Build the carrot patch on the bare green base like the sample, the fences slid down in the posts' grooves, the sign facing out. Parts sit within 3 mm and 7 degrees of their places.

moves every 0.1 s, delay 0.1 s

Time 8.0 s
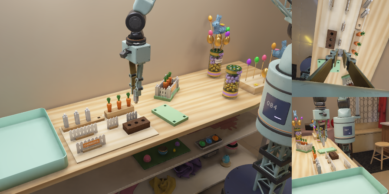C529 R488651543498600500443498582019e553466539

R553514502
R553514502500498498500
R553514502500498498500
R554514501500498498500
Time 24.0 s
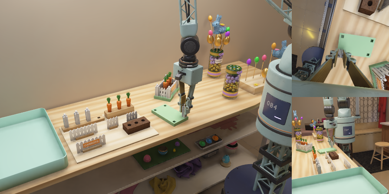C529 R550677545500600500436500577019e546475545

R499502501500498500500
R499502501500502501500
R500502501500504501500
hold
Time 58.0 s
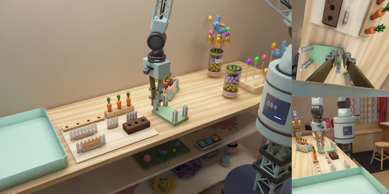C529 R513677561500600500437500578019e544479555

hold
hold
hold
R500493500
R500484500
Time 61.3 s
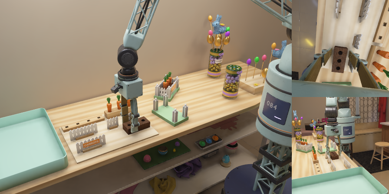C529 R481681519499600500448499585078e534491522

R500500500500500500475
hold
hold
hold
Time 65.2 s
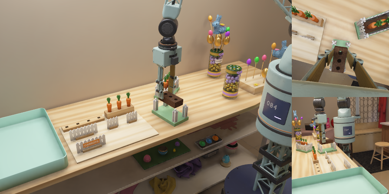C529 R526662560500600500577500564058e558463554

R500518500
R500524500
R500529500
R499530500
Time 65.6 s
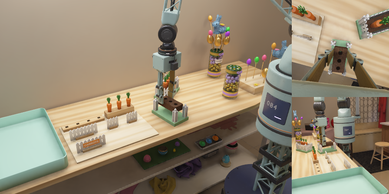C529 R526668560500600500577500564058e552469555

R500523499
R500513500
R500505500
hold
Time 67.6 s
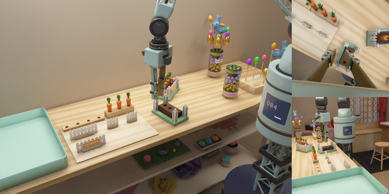C529 R513658548500600501558499581033e556463545

R459505463499481501500
R460504465499482501500
R460505465499482501500
R459505465499481502500
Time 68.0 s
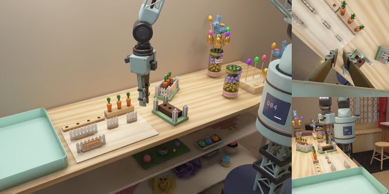C529 R496660533501600501534498594023e550469534

R460504465499481502500
R461504465499481502500
R461505465499481502500
R460505465499481502500
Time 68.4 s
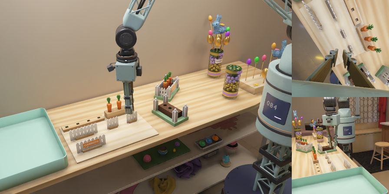C529 R481661520501600501510499599023e544477524

R459504465499481501500
R458504465498482501500
R459505464498482502500
R459506464499482502500
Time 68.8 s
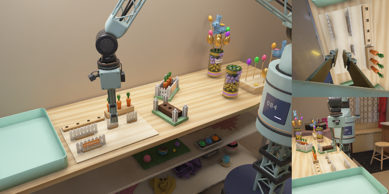C529 R462663504502600501480500598023e538487515

R459506464499483502500
R462508468499485502500
R467508472499487503500
R477509480499491503500
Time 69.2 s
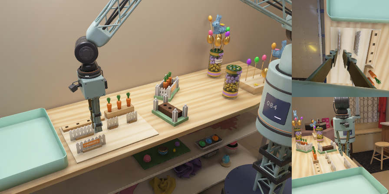C529 R446665489502600501457500590023e531500506

R487509489499495502500
R495506497499498502500
hold
hold
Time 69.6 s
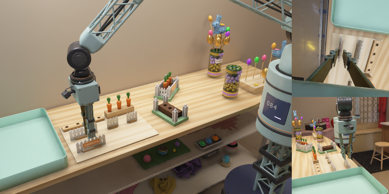C529 R441668485501600501450500587023e528507502

hold
R500505500
R500510500
R499517500
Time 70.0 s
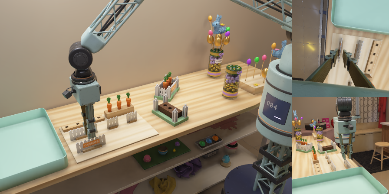C529 R441669485500600500451500587023e529507503

R499519500
R500517500
R500511500
R500504500
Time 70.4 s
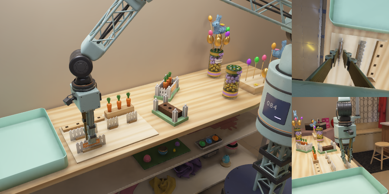C529 R441676485500600500451500587023e526512502

hold
hold
R500500500500500500478
hold
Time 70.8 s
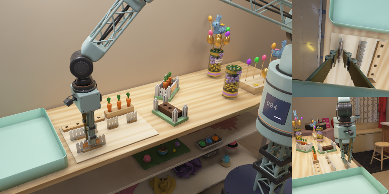C529 R441677485500600500451500587023e526512502

hold
hold
hold
hold
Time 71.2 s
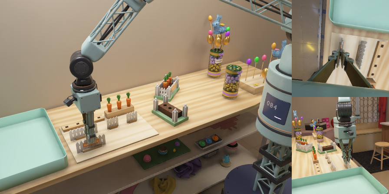C529 R441677485500600500451500587006e526513502

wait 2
R500491500
R502482501
R511471508500505500500
R523470517500512500500
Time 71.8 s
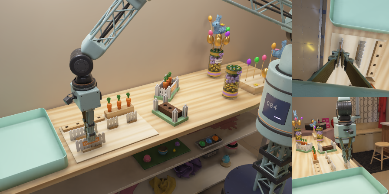C529 R441675485500600500451500587006e527510503

R535475526499516499500
R542483530500518498500
R543490532500520498500
R542491531500520498500
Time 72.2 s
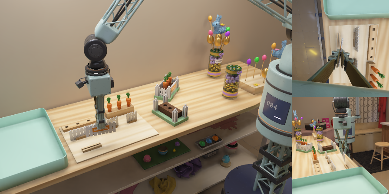C529 R454663494498600499470500595006e535492509

R541492531500520497500
R540494530501520497500
R540494529501519497500
R539493529501519498500
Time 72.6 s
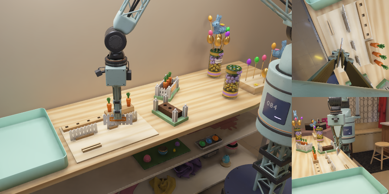C529 R469660506497600499495501600006e542480517

R540493529501520498500
R539493529500520498500
R539493529500520497500
R540493530500520497500
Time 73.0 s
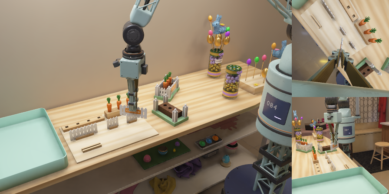C529 R488657520497600500528501596006e549470524

R540493530501519498500
R541493530501519498500
R542492531501520498500
R543494531501520498500
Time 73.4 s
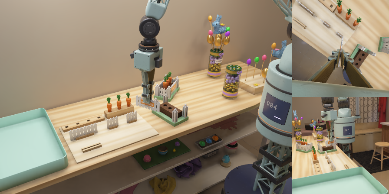C529 R502654531498600499551502586006e557462533

R542498531500518498500
R537504527500515498500
R524509518501510498500
R511512508501506498500
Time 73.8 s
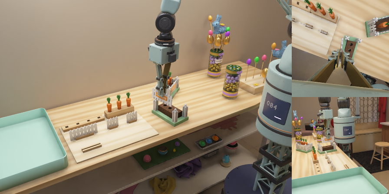C529 R522652545498600499574502567006e563457542

R503509502
hold
hold
hold
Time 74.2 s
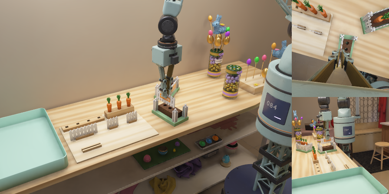C529 R525656547500600500578500563006e561459544

R500505500
R500509500
R499513500500499500500
R499515500
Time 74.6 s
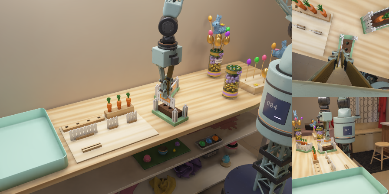C529 R525657547500600500577500563006e559460544

R499521500
R500527500
R500528500
R500525500
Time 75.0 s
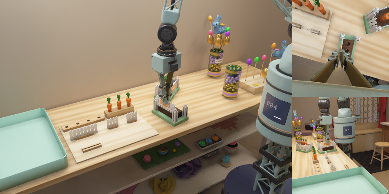C529 R524666547500600500577500564006e552467544

R499518500
R500512500
hold
R500501500
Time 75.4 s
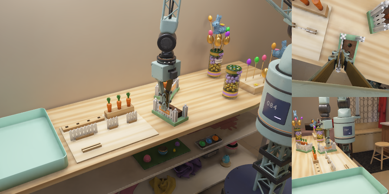C529 R524675547500600500577500564006e547474545

hold
hold
R500500500
hold
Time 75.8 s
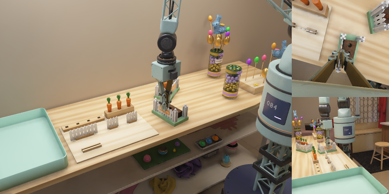C529 R524675547500600500577500564006e547474545

hold
hold
R500500500500500500510
hold
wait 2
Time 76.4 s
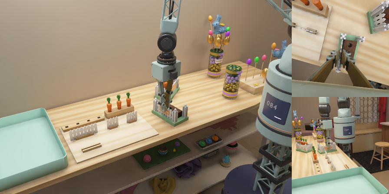C529 R524675547500600500577500564016e547474545

R500497500
R500490500
R497480499500499500500
R488469495500495500500
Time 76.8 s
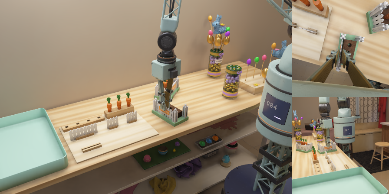C529 R524672547500600500577500564016e548473545

R476468490500490500505
R462480484500485500500
R453494480500482500500
R449501479500480500500
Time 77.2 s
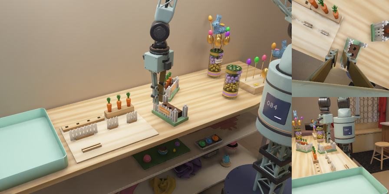C529 R513661542499600500565501576021e554465541

R450502479500480500500
R452503480500480501500
R453504480500480502500
R455503481499480502500
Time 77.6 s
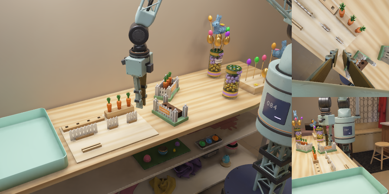C529 R494662534501600500544499590021e547472534

R455503481499480502500
R455503481499480502500
R455503481500480502500
R455504482500480502500
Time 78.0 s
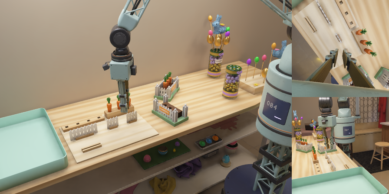C529 R475663526501600500515500599021e541481528

R455503481499481502500
R453503481499481502500
R452504481499480502500
R451504479499480502500
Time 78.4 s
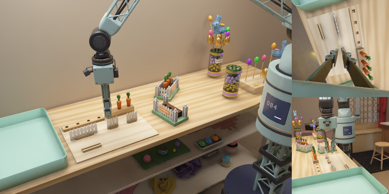C529 R454664518502600500483500599021e534492523

R451504479500481503500
R453506480500482503500
R460509483499485503500
R472511489499490502500
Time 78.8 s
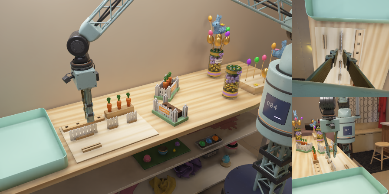C529 R434665509502600501457500590021e526506518

R485509494499494502500
hold
hold
hold
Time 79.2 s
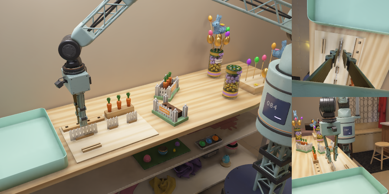C529 R428668507501600500450500587021e523515517

hold
R499505500
R500510500
R500517500
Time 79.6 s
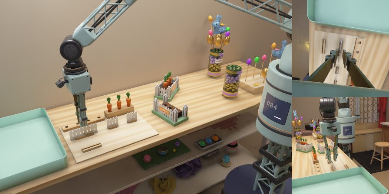C529 R428669507500600500450500587021e523514517

R500519499
R500516499
R500510500
R500505500
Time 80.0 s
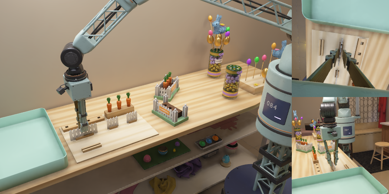C529 R428676506500600500450500587021e521519517

R500502500
hold
R500499500500500501479
hold
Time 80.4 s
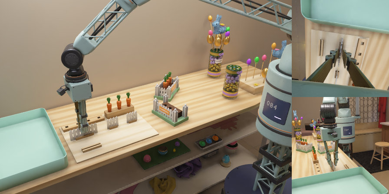C529 R428677506500600500450500587021e521520516

R500500500
hold
hold
hold
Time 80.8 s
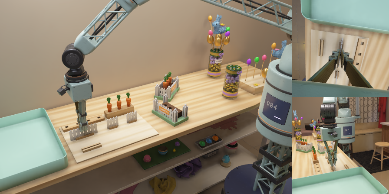C529 R428677506499600500450500587004e521519516

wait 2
R500492500
R501481500500501500500
R506465503500505500500
R513456506500509499500
R528460513500513499500
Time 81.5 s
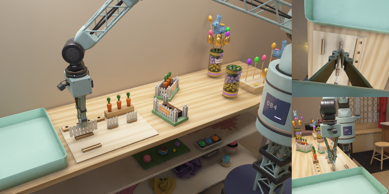C529 R429670507498600500453499588004e524513517

R540472519500516498500
R548485523500517498500
R551491524500517497500
R553496525500518497500
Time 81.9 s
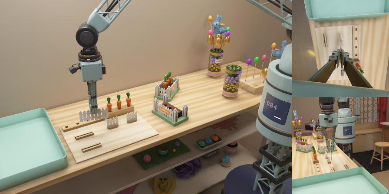C529 R444657514497600500473500596004e533493521

R553496525500518497500
R553496525500519497500
R552497525500519497500
R552497525501519497500
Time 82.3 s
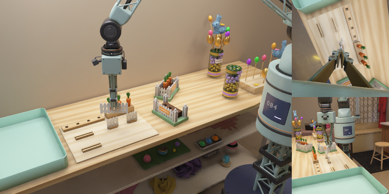C529 R463655523497600499495501600004e543479528

R553496525501519497500
R553497524500519497500
R552497524500519498500
R552497525500519498500
